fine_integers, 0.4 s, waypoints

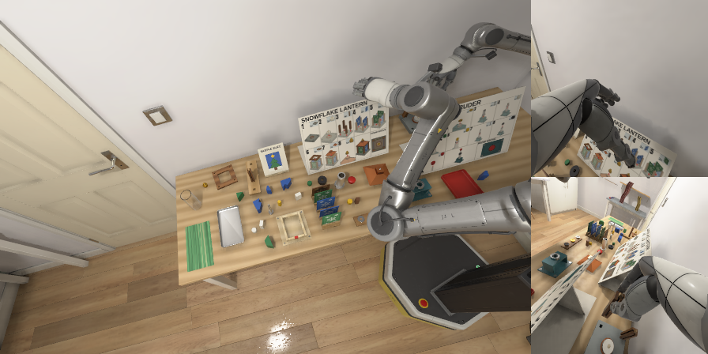R 608 -149 1039, -20 6 -98, 29 96 0, 5, tips 16 35 134, 17 63 135, 7 49 68, -11 47 60. L 607 224 1258, 45 -52 -72, -82 -55 -11, 104, tips 9 10 133, 25 -112 135, 6 -113 135, -11 -113 131. Base. Camera 164 781 1853, 50 -12 -86, -46 -88 -15
60808,-14914,103868,-4250,-28969,-493,464,1601,3494,13386,1700,6291,13539,744,4865,6810,-1076,4666,6033,60735,22439,125813,23550,-13239,10193,10370,877,988,13310,2489,-11246,13485,650,-11255,13531,-1135,-11322,13129,0,0,0

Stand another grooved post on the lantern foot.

62422,-14960,94514,-4228,-29062,-523,0,1501,5496,12686,2092,4218,12656,739,4869,6807,-1074,4597,6066,60726,22430,125818,23544,-13247,10196,10370,878,986,13311,2493,-11248,13484,651,-11251,13532,-1136,-11322,13129,-15,-9,-4
